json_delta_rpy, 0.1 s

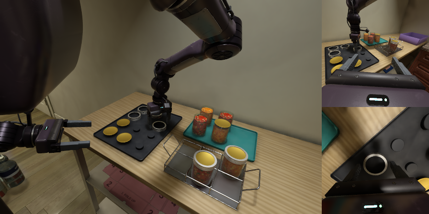R 436 -347 28, 0 0 -100, -21 98 0, 88. L 248 -63 154, 12 -98 -18, -99 -12 0, 100. Base. Camera -192 -202 476, 85 -21 -48, -22 -98 3

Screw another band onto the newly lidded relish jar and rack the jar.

{"right": {"position": {"x": -0.1, "y": 0.0, "z": -1.1}}}
